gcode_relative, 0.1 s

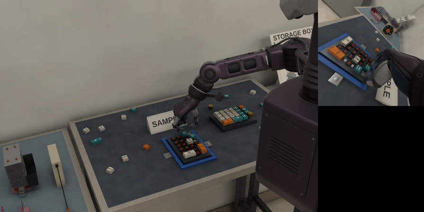R 511 -77 42, -1 -5 -100, 26 96 -5, 11, tips 15 23 91, 14 56 92, 6 36 60, -8 34 53, -18 33 48. Base. Camera -265 585 758, 69 -50 -52, -60 -80 -4

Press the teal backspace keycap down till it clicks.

G91 G1 X0.3 Y-2.2 Z-0.3 A-1.4 B0.3 C-0.1 S10.7
